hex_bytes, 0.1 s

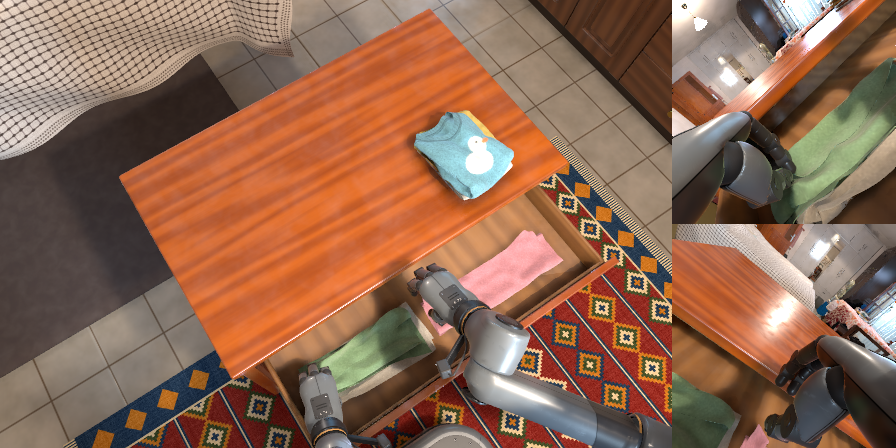R 159 1022 238, -7 99 12, -51 -14 85, 33, tips 17 21 124, 26 71 125, 6 72 125, -15 72 121. L -38 1145 100, -9 96 27, 29 29 -91, 0, tips 16 -47 120, 24 -55 124, 6 -57 124, -13 -51 121. Base. Camera 1834, -1 93 36, 100 1 0

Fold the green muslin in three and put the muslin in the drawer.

800800800800800800A678008008008008008008008008008008008007FF7F17C97E57F07E8FFF800800800800800800800800800800800800800800800
